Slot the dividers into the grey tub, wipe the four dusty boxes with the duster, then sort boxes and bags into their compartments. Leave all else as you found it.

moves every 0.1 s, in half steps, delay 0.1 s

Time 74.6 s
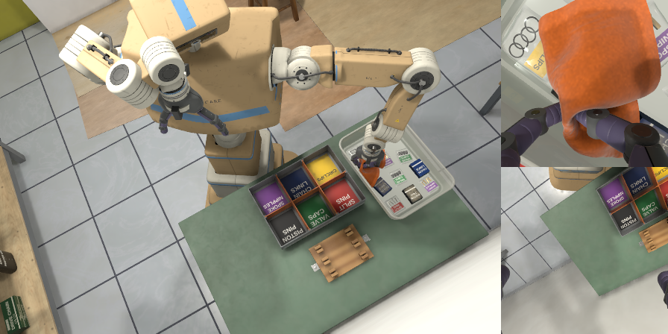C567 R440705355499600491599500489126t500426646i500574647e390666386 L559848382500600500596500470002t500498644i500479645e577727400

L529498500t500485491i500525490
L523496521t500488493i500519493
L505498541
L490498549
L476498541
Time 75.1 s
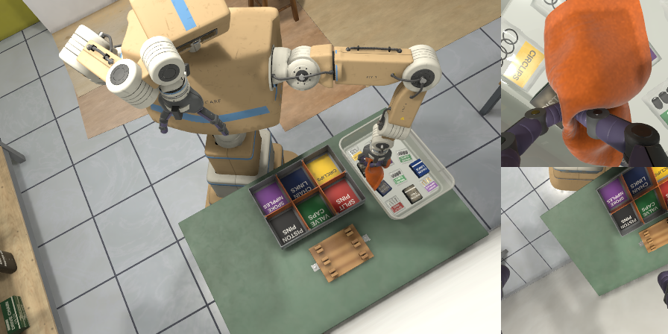C567 R440705356499600491599500489126t500426646i500574647e390666386 L564849386500600500596500470002t500498644i500479645e578726401

L466498526
L466498503
L474498482
L485498479
L493498488
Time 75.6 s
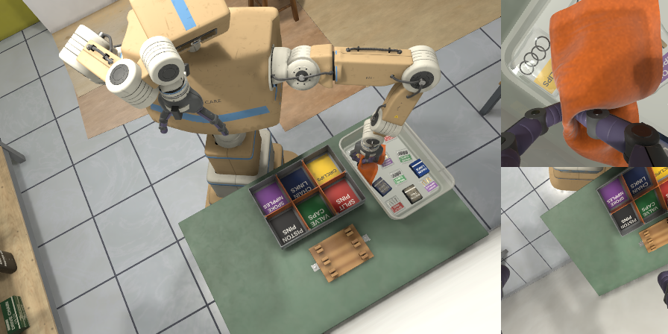C567 R440705356499600491599500489126t500426646i500574647e390666386 L558849387500600500596500470002t500498644i500479645e578726401

hold
hold
hold
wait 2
L505498489
L515498471
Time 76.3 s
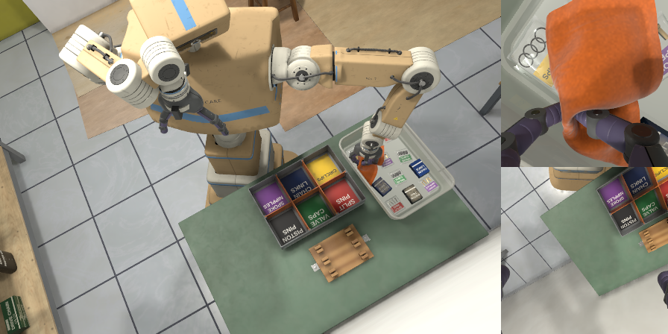C567 R440705356499600491599500489126t500426646i500574647e390666386 L557849387500600500596500470002t500498644i500479645e577727400

L524498467
L529498477
L527498501
L521498523
L507500541
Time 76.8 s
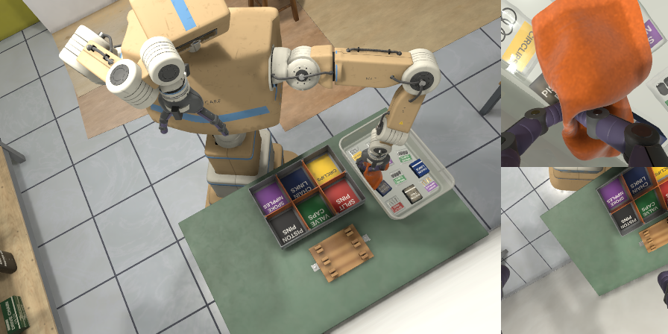C567 R440705355499600491599500489126t500426646i500574647e390666386 L563849381500600500596500470002t500498644i500479645e577727400

L491498547
L475498543t500486492i500523491
L466498526t500483490i500527489
L465500505t500486492i500523491
L474500480
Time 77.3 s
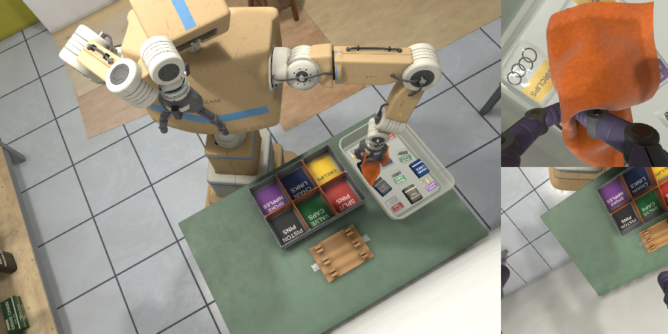C567 R440705356499600491599500489126t500426646i500574647e390666386 L561849390500600500596500470002t500498644i500479645e578725401

L490500464t500483490i500527489
L506498456t500481487i500531485
L522498460t500478485i500535482
L532500476t500476482i500539478
L530500498t500474481i500541477
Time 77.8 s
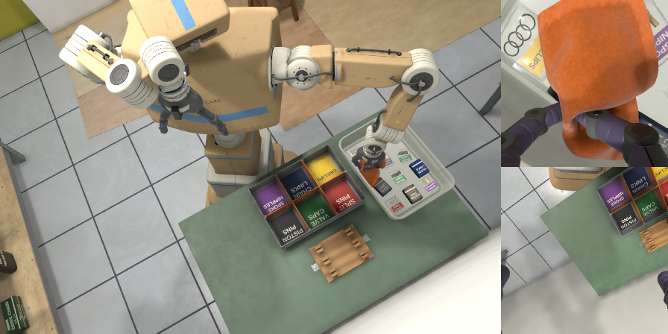C567 R440705355499600491599500489126t500426646i500574647e390666386 L560849382500600500596500470002t500497644i500479645e577728399

L523498521
L509498540
L492498550
L476500541
L465500528
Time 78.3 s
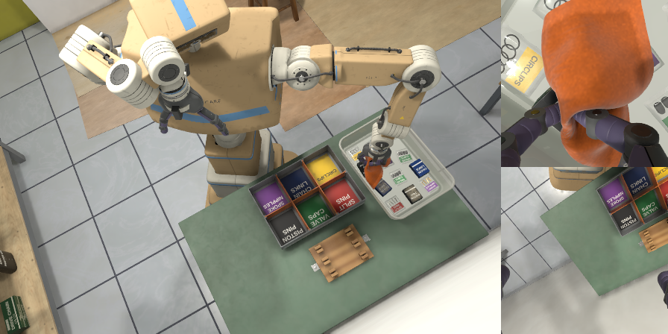C567 R440705356499600491599500489126t500426646i500574647e390666386 L564849387500600500596500470002t500497644i500479645e578726401

L465498505
L473498484
L489500466
L508500457
L522500460
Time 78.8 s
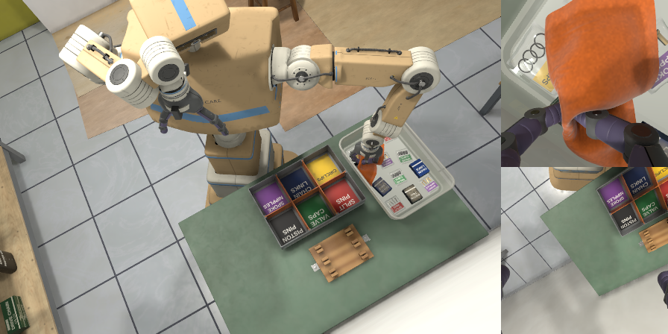C567 R440705356499600491599500489126t500426646i500574647e390666386 L558849387500600500596500470002t500497644i500479645e577727400

L532498474
L530498498
L523500521
L507500540
L491498547
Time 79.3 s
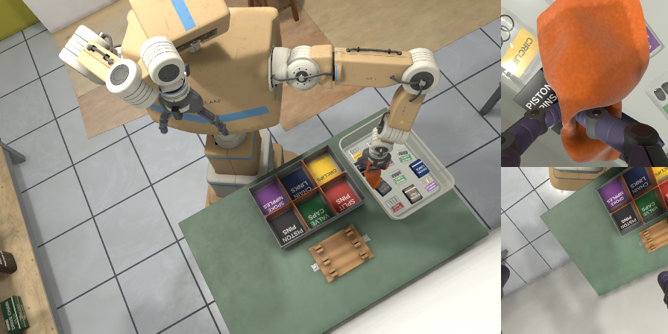C567 R440705355499600491599500489126t500426646i500574647e390666386 L564849382500600500596500470002t500497644i500479645e577727400

L476496541t500477484i500537481
L468498526t500483489i500529487
L467500505t500488493i500521492
L474500482t500489494i500519493
L482498476t500486492i500522491
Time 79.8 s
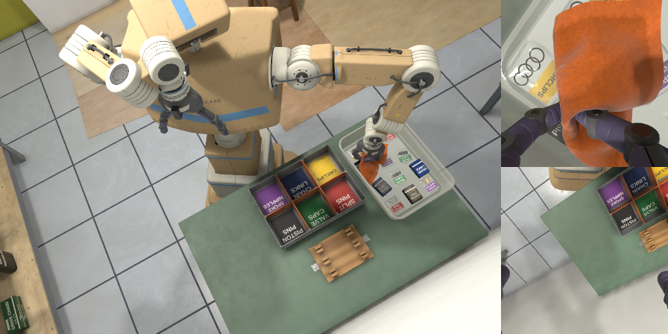C567 R440705356499600491599500489126t500426646i500574647e390666386 L560850390501600500596499470002t500498644i500479645e577726400

Lt500483490i500527489
Lt500481487i500531485
L498502499t500478485i500535482
L498500499t500475482i500540478
L504486499t500474481i500541477
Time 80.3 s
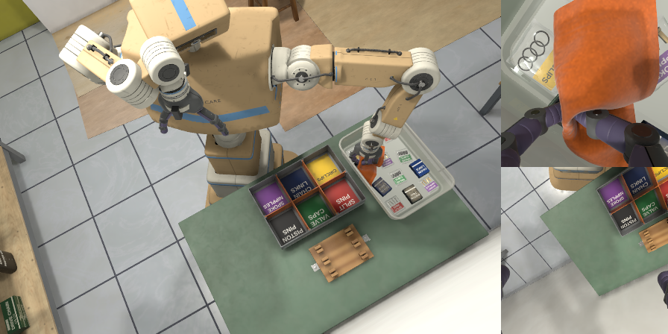C567 R440705356499600491599500489126t500426646i500574647e390666386 L558849387500600500596500470002t500497644i500479645e577727400

L515466498
L535446495
L553438496t500480486i500533484
L576450495t500485491i500525490
L598474492t500489494i500519494
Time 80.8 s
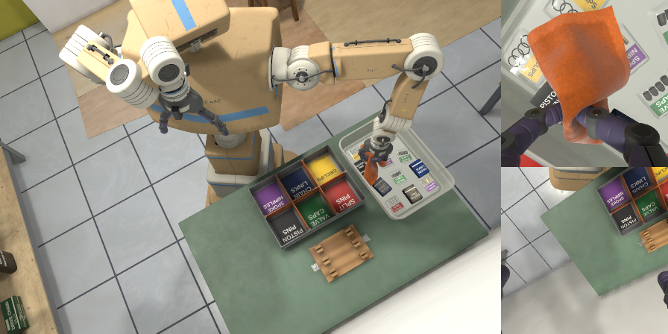C567 R440705356499600491599500489126t500426646i500574647e390666386 L566839386500600500596500470002t500498644i500479645e577718404

L611490490
L613496489
L609500489
L604508492i500520493
L583522494t500487493i500521492
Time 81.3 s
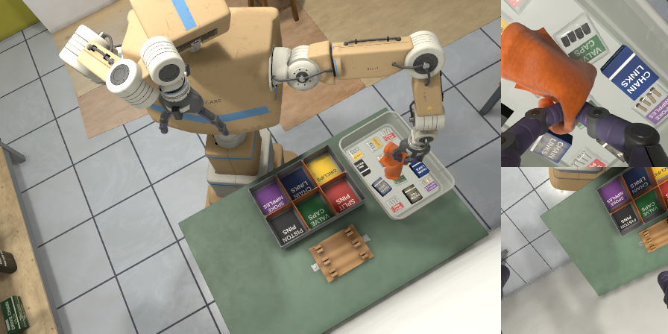C567 R440705355499600491599500489126t500426646i500574647e390666386 L594838382500600500596500471002t500498645i500479646e577717404

L559536496t500486492i500523491
L538542498499502498500t500483489i500527488
L525540499t500480487i500532485
L515526500t500479486i500534484
L504510501t500485491i500525490
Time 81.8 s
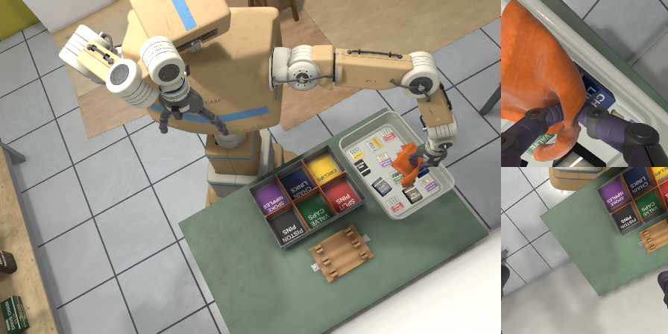C567 R440705355499600491599500489126t500426646i500574647e389666386 L607848381500600500595500470002t500498644i500479645e577729398

Lt500489493i500519493
Lt500486492i500523491
Lt500483489i500528488
L496484499t500484491i500525490
L494462492t500486492i500523491
L487446473500500500500t500488493i500519493
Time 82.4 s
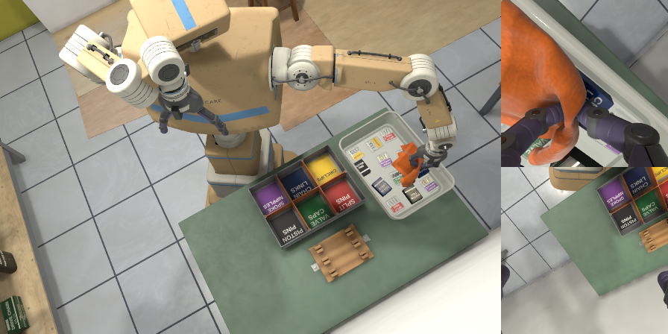C567 R440705356499600491599500489126t500426646i500574647e390666386 L607848381500600500595500470002t500498645i500479646e577730398

L476442452
L466458428t500486492i500523491
L461484412t500483489i500527488
L464516421t500482488i500530486
L475538443t500487493i500521492
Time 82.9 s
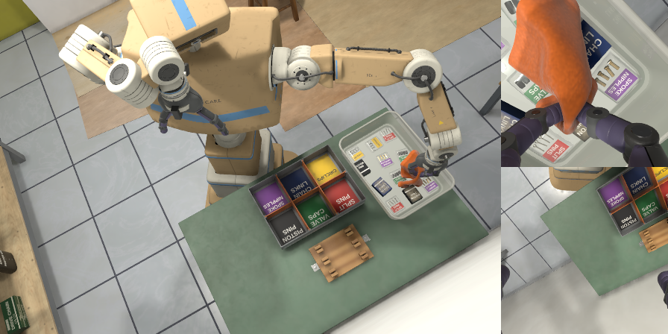C567 R440705356499600490599500489126t500426646i500574647e390666386 L601838366500600499595500470002t500498645i500479646e577726398

L483546470t500488493i500520493
L490544485
L493528494
L496510501
hold
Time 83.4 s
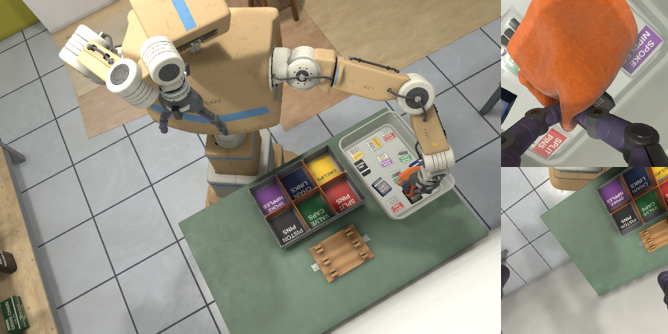C567 R440705356499600490599500489126t500426646i500574647e390666386 L597848357500600500595500470002t500498645i500479646e575738390

Lt500485491i500525490
L499500502t500481488i500531486
L494498492t500478485i500536482
L490498478t500475482i500539478
L499498475t500474480i500542476
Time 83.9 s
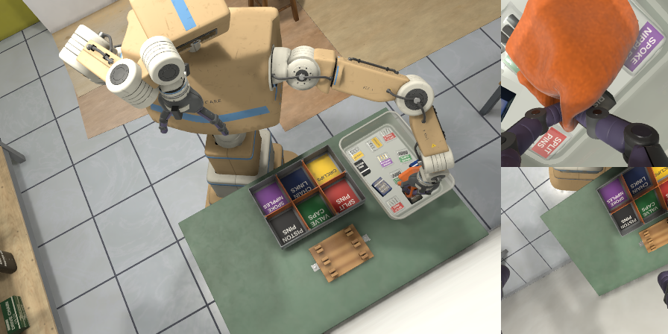C567 R440705356499600490599500489126t500426646i500574647e390666386 L597848356500600500595500470002t500498644i500479645e574738390

L518498482
L527498501
L520498524t500474481
L505498541
L488498551
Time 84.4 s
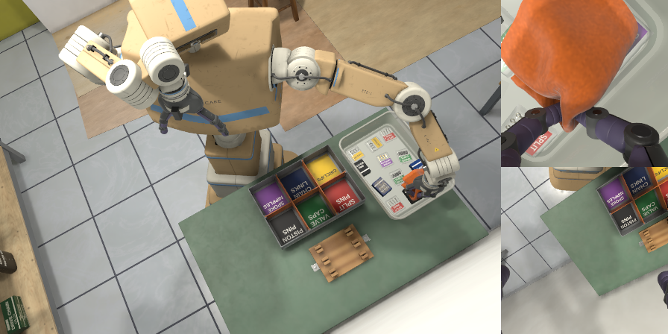C567 R440705355499600491599500489126t500426646i500574647e390666386 L601849355500600500595500470002t500497644i500479645e573741387

L471498542
L463498527
L463498504
L474498482
L491498464
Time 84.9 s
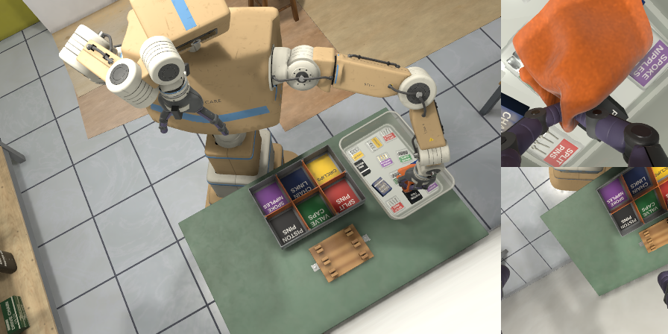C567 R440705356499600491599500489126t500426646i500574647e390666386 L595849361500600500595500470002t500497644i500479645e576735393

L508498457
L522498465
L531498480
L529498502
L521498523
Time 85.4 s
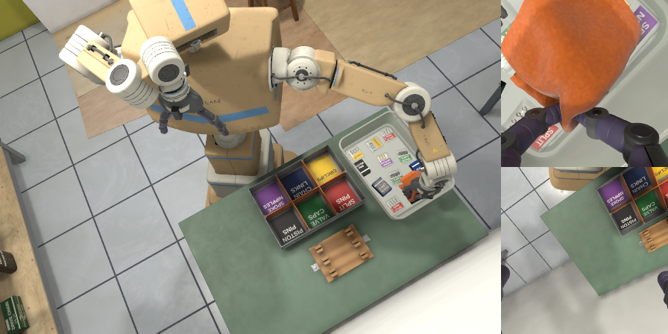C567 R440705355499600491599500489126t500426646i500574647e390666386 L599849353500600500595500470002t500497644i500479645e573741387

L505498541
L488498551
L471498542
L463498527
L466498503
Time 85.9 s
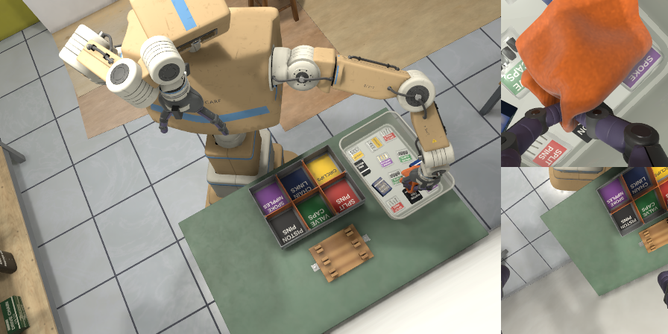C567 R440705356499600491599500489126t500426646i500574647e390666386 L598849361500600500595500470002t500497644i500479645e575737392

L474498482
L490498464
L508498457
L522498465
L531498478
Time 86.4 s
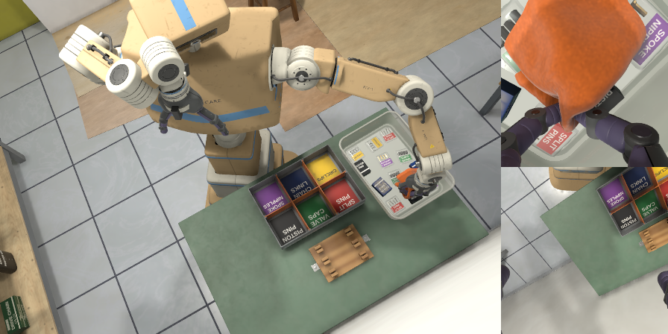C567 R440705355499600491599500489126t500426646i500574647e390666386 L596849355500600500595500470002t500497644i500479645e574739390

L529498502
L520498524
L505498541
L488498551
L471498544
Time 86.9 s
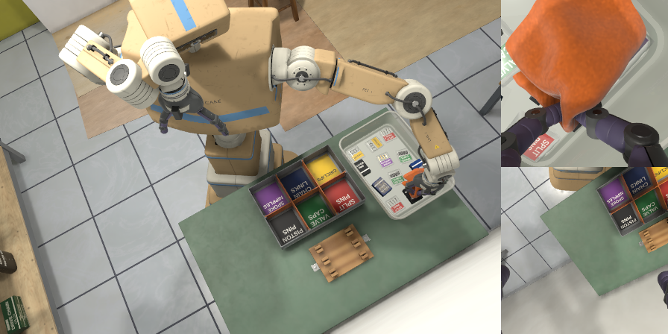C567 R440705356499600491599500489126t500426646i500574647e390666386 L601849357500600500595500470002t500497644i500479645e573741388

L463498529
L466498503
L474498482
L493498475
L516498482
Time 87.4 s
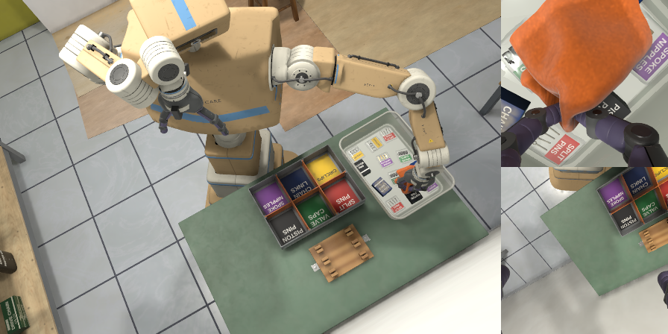C567 R440705356499600491599500489126t500426646i500574647e390666386 L594849359500600500595500470002t500497644i500479645e575736392

L521498491
hold
L502498501
hold
hold
L495482505
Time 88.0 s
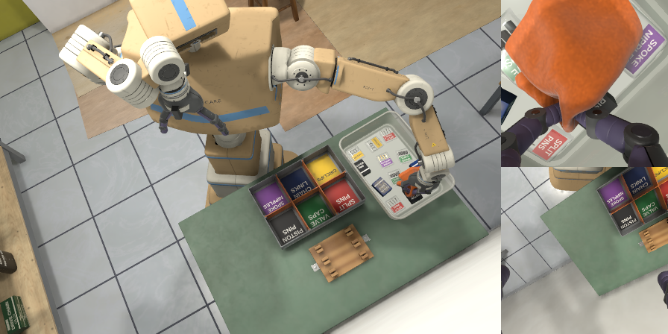C567 R440705356499600490599500489126t500426646i500574647e390666386 L597849357500600500595500470002t500497644i500479645e574739390

L490460507
L470444512t500475481i500541477
L446438520t500480486i500533483
L420454531t500483490i500528488
L405482535500498500500t500481487i500531485
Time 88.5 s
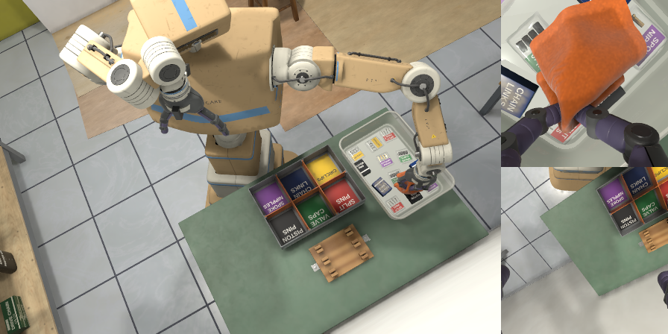C567 R440705356499600491599500489126t500426646i500574647e390666386 L592840359501600500595499470002t500498644i500479645e577728395

L414514532t500478485i500535482
L437538524t500481487i500532485
L463548514t500486492i500523491
L479546509t500488493i500519493
L488530507
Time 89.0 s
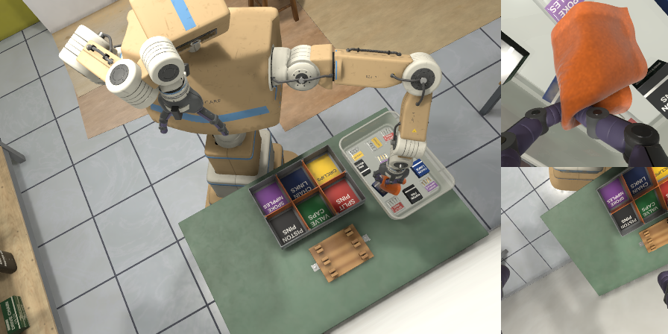C567 R440705355499600491599500489126t500426646i500574647e390666386 L574844366501600500596499470002t500498645i500479645e577727397

Li500520493
Li500521492
Lt500485491i500525490
Lt500481488i500531486
L496500491t500478485i500536482
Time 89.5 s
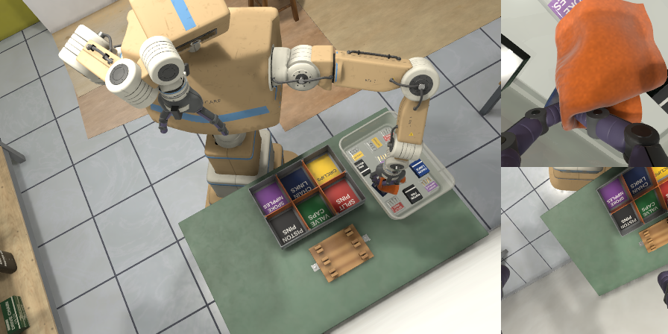C567 R440705356499600490599500489126t500426646i500574647e390666386 L573848366501600500596499471002t500498645i500479646e577730396

L492500477t500475482i500539478
L503498474t500474481i500541476
L521498483
L526498505t500474481
L518498526
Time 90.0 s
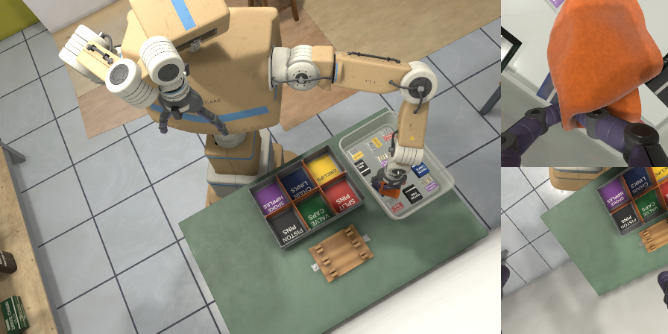C567 R440705355499600491599500489126t500426646i500574647e390666386 L574848362500600500595500470002t500497644i500479645e576732394

L501498542
L481498546
L467498536
L461498520
L466498496
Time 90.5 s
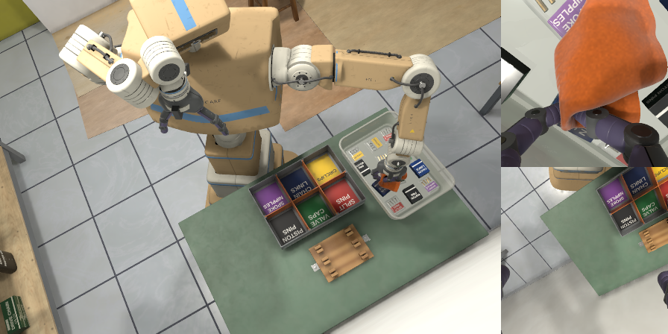C567 R440705356499600490599500489126t500426646i500574647e390666386 L573848370501600500596499470002t500497644i500479645e577728397

L477498477
L498498464
L518498459
L530498469
L536498483
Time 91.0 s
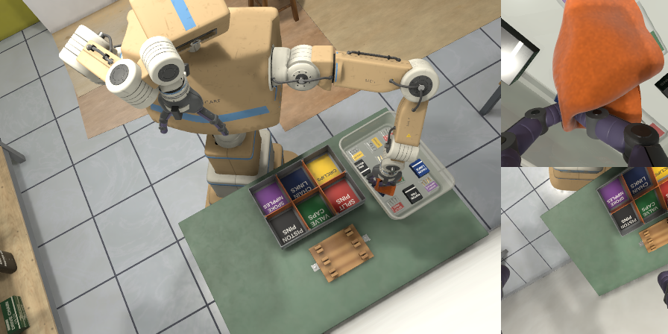C567 R440705356499600491599500489126t500426646i500574647e390666386 L571848365500600500596500470002t500497644i500479645e577731395

L529498506
L520498526
L501498542
L481498546
L465498536
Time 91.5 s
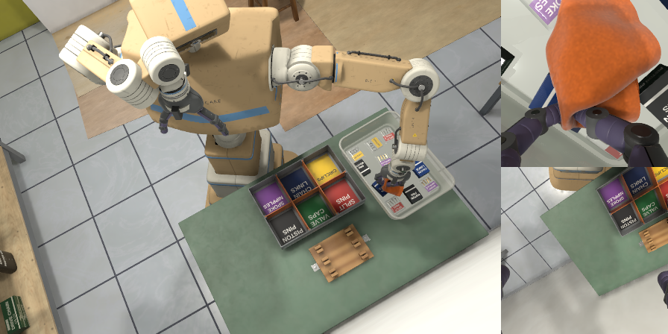C567 R440705356499600491599500489126t500426646i500574647e390666386 L576848366500600500596500470002t500497644i500479645e577730396

L461498520
L466498496
L479498477
L498498462
L516498457
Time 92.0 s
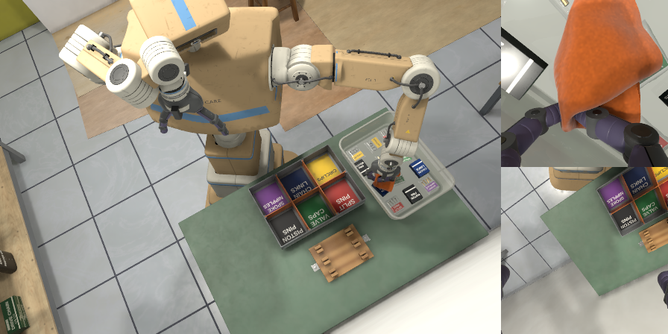C567 R440705356499600491599500489126t500426646i500574647e390666386 L569848369501600500596499470002t500497644i500479645e577729396

L530498467
L535498485
L529498506
L518498526
L501498542
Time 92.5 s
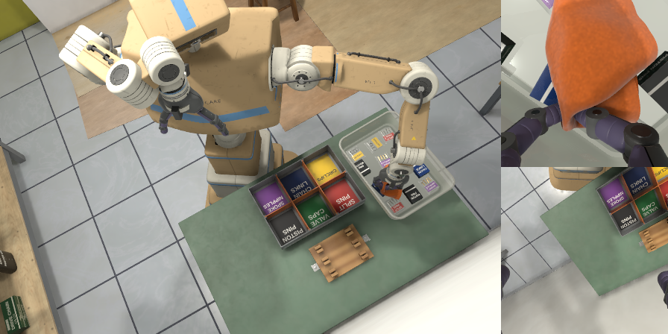C567 R440705355499600491599500489126t500426646i500574647e390666386 L575848363500600500596500470002t500497644i500479645e576732395

L481498546
L467498536
L461498520
L465498498
L479498477
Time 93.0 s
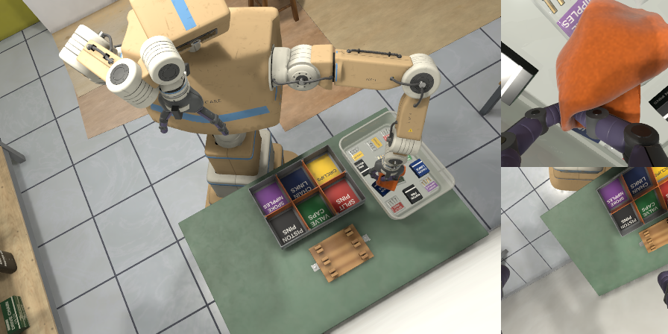C567 R440705356499600491599500489126t500426646i500574647e390666386 L571848371501600500596499470002t500497644i500479645e577728397

L501498473
L521498483
L524498494
hold
hold
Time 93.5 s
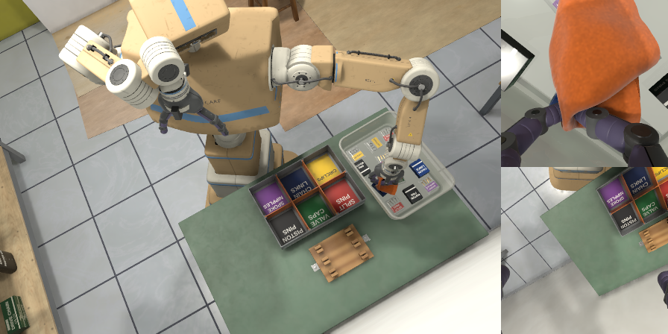C567 R440705355499600491599500489126t500426646i500574647e390666386 L572848366500600500596500470002t500497644i500479645e577730396

hold
L499472502
L499440502
L494406498
L482388491
